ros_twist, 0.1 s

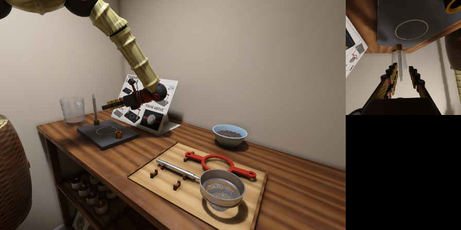R 559 -8 141, -32 88 -33, -94 -33 4, 34. Base. Camera 80 -757 384, 76 56 -32, 60 -80 3

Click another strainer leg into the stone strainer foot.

twist: {linear: {x: -0.018, y: -0.226, z: 0.005}, angular: {x: -0.44, y: 0.05, z: -0.05}}
gripper: {position: 0.034}
cmd_vel: {linear: {x: 0.000, y: 0.000}, angular: {z: 0.00}}
